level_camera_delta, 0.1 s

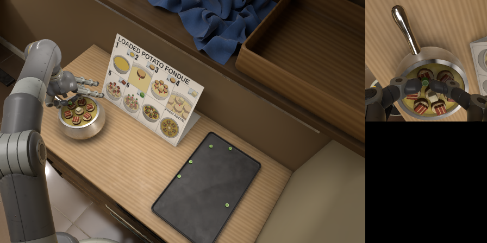R -365 1004 643, 5 100 2, 87 -5 49, 12, tips 0 -19 158, 30 121 160, 0 16 160, -30 118 163. Base. Camera 1923, 7 87 50, 100 -8 0

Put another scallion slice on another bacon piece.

R500498499500500500501t500500500i500503498m500500500r500506495 B500500500
